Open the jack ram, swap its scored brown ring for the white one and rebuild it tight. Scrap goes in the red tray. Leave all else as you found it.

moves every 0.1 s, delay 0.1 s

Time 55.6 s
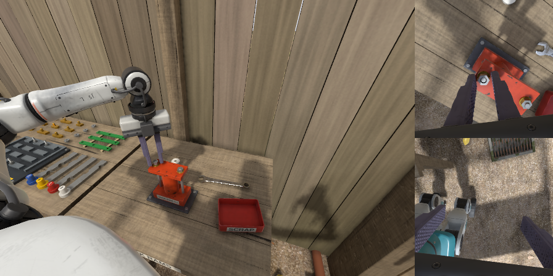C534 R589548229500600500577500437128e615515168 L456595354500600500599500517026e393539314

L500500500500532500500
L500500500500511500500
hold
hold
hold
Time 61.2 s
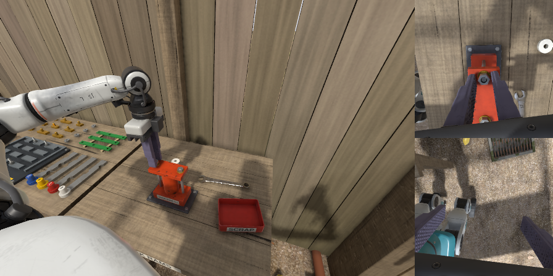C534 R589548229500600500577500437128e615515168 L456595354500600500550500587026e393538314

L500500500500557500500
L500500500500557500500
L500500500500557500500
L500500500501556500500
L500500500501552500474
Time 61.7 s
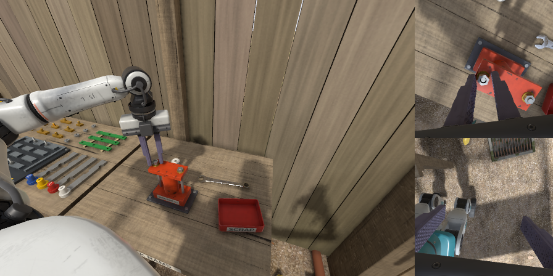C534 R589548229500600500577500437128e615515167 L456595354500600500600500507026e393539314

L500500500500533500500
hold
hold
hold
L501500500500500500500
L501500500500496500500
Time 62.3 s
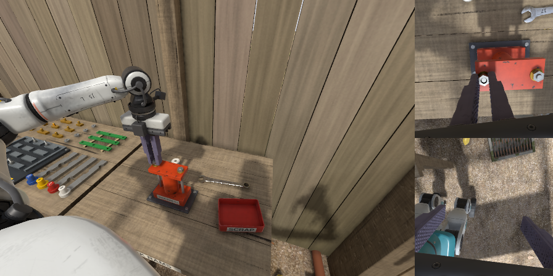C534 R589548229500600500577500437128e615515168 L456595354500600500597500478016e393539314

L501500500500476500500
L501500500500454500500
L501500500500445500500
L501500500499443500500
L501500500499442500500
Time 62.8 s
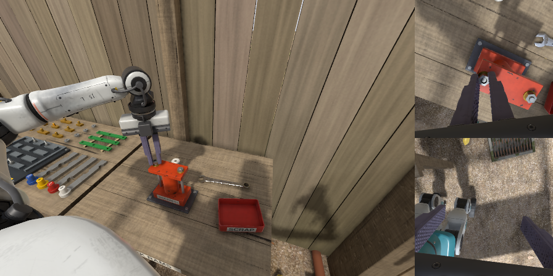C534 R589548229500600500577500437128e615515168 L456595354500600500590500544016e394539314

L501500500500442500500
L501500500500443500500
L501500500500443500500
L501500500500443500500
L501500500500443500500
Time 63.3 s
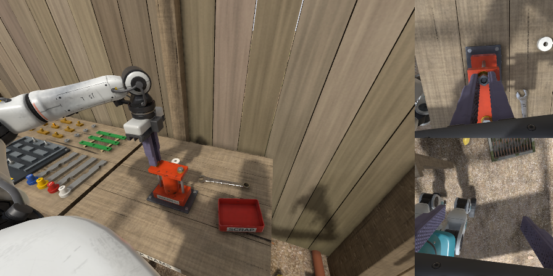C534 R589548229500600500577500437128e615515168 L456595354500600500502500600016e393539314

L501500500499443500500
L501500500499443500500
L501500500500443500500
L501500500500443500500
L501500500500443500500
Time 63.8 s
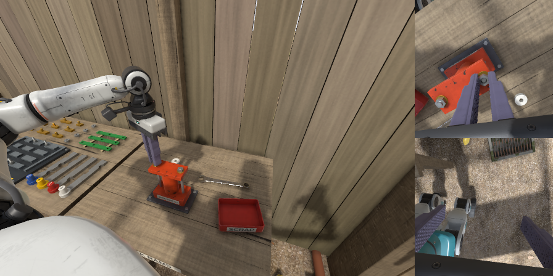C534 R589548229500600500577500437128e615515168 L456595354500600500412500548016e394539314

L501500500500443500500
L501500500500443500500
L501500500500443500500
L501500500499443500500
L501500500499444500500
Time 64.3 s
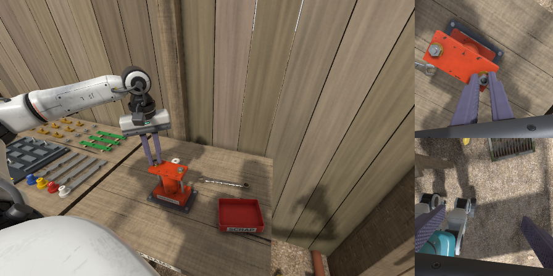C534 R589548229500600500577500437128e615515168 L456595354500600500417500444016e394539314

L501500500500444500500
L500500500500443500500
L500500500500443500500
L501500500500447500510
L501500500499467500500
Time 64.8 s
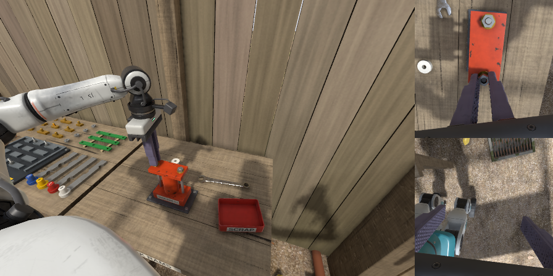C534 R589548229500600500577500437128e615515168 L456595354500600501520501402016e393538314

hold
L500500500500499500500
L499500500500503500500
L499500499500520500500
L500500500500537500500
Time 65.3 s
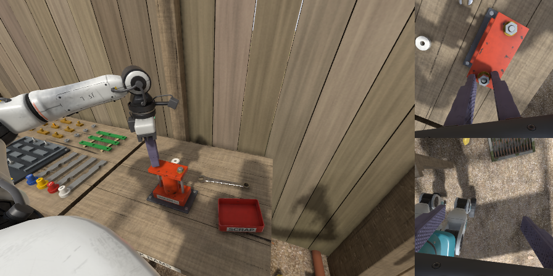C534 R589548229500600500577500437128e615515168 L456595354500600500524500403026e393539314

L500500500501544500500
L500500500501545500500
L500500500500545500500
L500500500500542500474
L500500500500526500500
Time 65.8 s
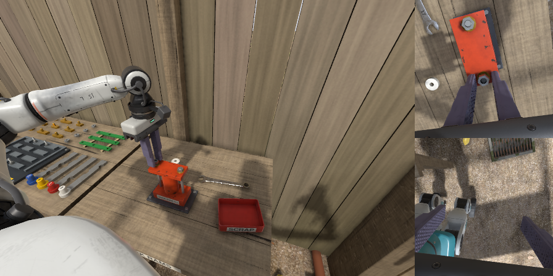C534 R589548229500600500577500437128e615515168 L456595354500600500444500417026e393539314

L500500500500509500500
hold
hold
hold
L500500500500497500500
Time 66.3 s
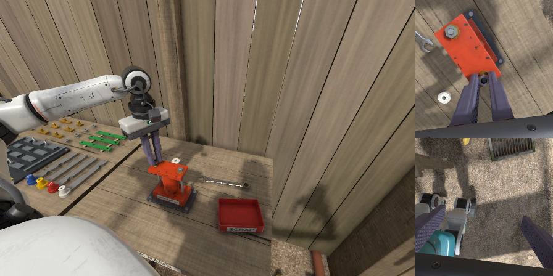C534 R589548229500600500577500437128e615515168 L456595354500600500432500427016e393539314

L500500500500485500500
L500500500500474500500
L500498500500481500500
L500496500500493500500
hold
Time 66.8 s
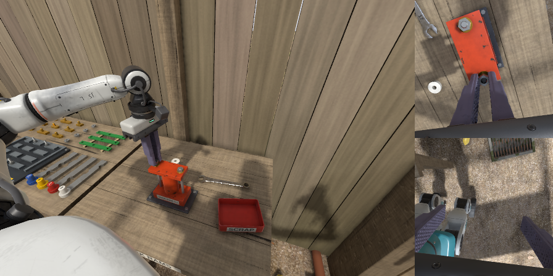C534 R589548229500600500577500437128e615515168 L456594354500600500454500411016e393539314

hold
hold
L500498500
L500495500500501500500
L499487500500504500500
L497481501500509500500
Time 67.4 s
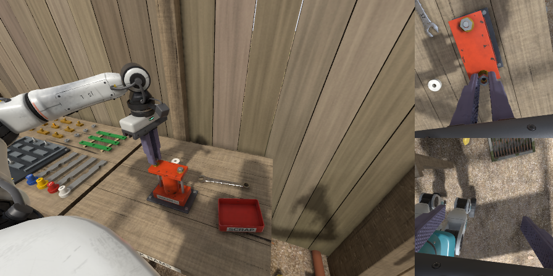C534 R589548229500600500577500437128e615515168 L456592354500600500453500412016e394540315

L493485503500523500500
L489495504500537500500
L486504505500547500500e490476488
L484510506501552500500e490476486
L484517507501554499500e492476486
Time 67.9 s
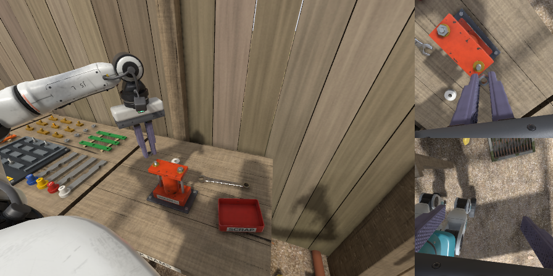C534 R589548229500600500577500437128e615515168 L450588356500600500410500457016e391533311

L484524507501555499500e495480489
L484533506500556500500
L483539507501556500500
L483544507501555500500
L484544506501555500500
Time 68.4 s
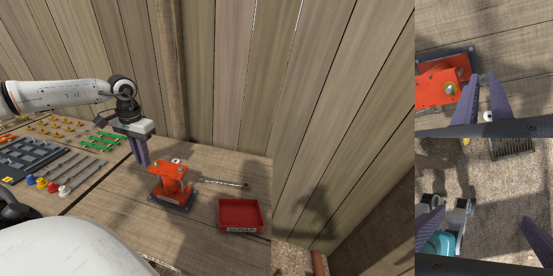C534 R589548229500600500577500437128e615515168 L441606360500600500418500557016e389527307

L485543506501553500500
L486541505501549500500
L489533504501536500500
L494523502500522500500
L497513501500511500500
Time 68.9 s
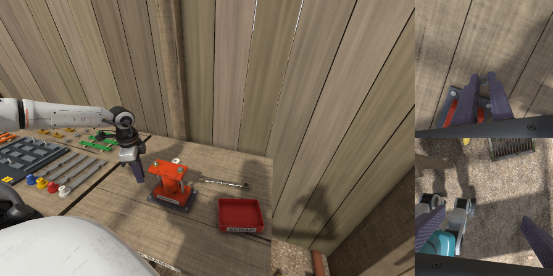C534 R589548229500600500577500437128e615515167 L434627363500600500488500599016e390531309

hold
L500501500
hold
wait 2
L500502500
L499505500
